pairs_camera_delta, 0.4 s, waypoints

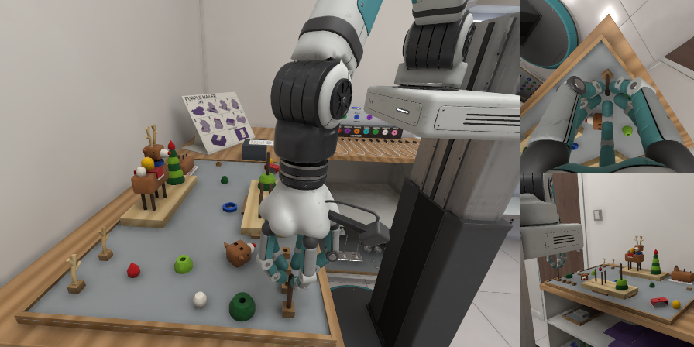R 49 146 365, -2 92 39, -99 -7 11, 21, tips 0 -18 146, 17 -6 147, 11 15 146, -10 15 147, -17 -5 147. Base. Camera 1249, 3 -92 -39

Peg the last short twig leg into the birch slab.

position x=-1 y=+29 z=+12 rotation rx=+0.4 ry=+0.0 rz=+0.1 grip=-10 thumb thumb_x=+0 thumb_y=+3 thumb_z=-1 index index_x=-4 index_y=+2 index_z=-2 middle middle_x=-3 middle_y=-3 middle_z=-2 ring ring_x=+3 ring_y=-4 ring_z=-2 little little_x=+5 little_y=+2 little_z=-3 | base forward=+0 left=+0 turn_left=+0.0
